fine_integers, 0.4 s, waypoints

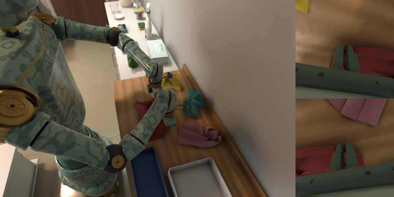R 546 -146 50, 13 1 -99, 4 -100 0, 8. L 539 35 48, 13 1 -99, 3 -100 -1, 8. Base. Camera 371 -551 767, 12 63 -77, 98 -20 -1
54562,-14608,5016,-31291,-550,-1999,775,53886,3543,4760,-31221,-456,-1971,795,0,0,0

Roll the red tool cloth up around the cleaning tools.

51958,-14871,7693,-31240,-551,-2466,810,51274,3554,7495,-31207,-454,-2409,828,25,-17,0
